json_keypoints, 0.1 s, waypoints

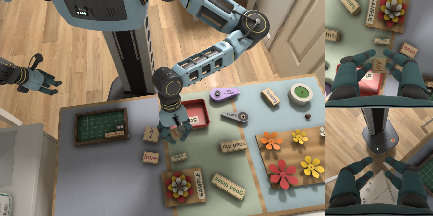R 289 -193 93, -37 21 -91, 49 87 0, 26, tips 19 -21 131, 19 21 131, -19 21 131, -19 -21 131. L 447 295 90, 36 16 -92, 41 -91 0, 14, tips 19 17 129, 19 -14 128, -19 -23 131, -19 23 131. Base. Camera 703 312 825, -43 -9 -90, -12 99 -5
{"right": {"points": [333.4, -217.8, 202.1, 278.2, -212.7, 93.3, 300.5, -172.9, 93.4], "thumb": [18.6, -21.1, 131.1], "index": [18.6, 20.7, 131.2], "middle": [-18.6, 21.3, 131.2], "ring": [-18.6, -21.4, 131.1]}, "left": {"points": [404.5, 276.1, 200.7, 454.6, 279.8, 90.3, 440.3, 311.1, 90.2], "thumb": [18.6, 16.8, 129.1], "index": [18.6, -13.9, 128.2], "middle": [-18.6, -23.5, 130.7], "ring": [-18.6, 23.1, 130.8]}, "base": [0.0, 0.0, 0.000]}

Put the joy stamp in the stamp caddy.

{"right": {"points": [333.6, -218.1, 202.0, 278.3, -213.0, 93.2, 300.7, -173.0, 93.3], "thumb": [18.6, -20.5, 130.9], "index": [18.6, 21.0, 131.2], "middle": [-18.6, 20.7, 131.4], "ring": [-18.6, -20.6, 131.4]}, "left": {"points": [401.9, 229.5, 202.2, 451.9, 231.4, 91.8, 438.7, 263.1, 91.7], "thumb": [18.6, 17.2, 129.1], "index": [18.6, -14.0, 128.2], "middle": [-18.6, -14.0, 128.0], "ring": [-18.6, 12.5, 127.6]}, "base": [-0.2, -0.5, 0.000]}
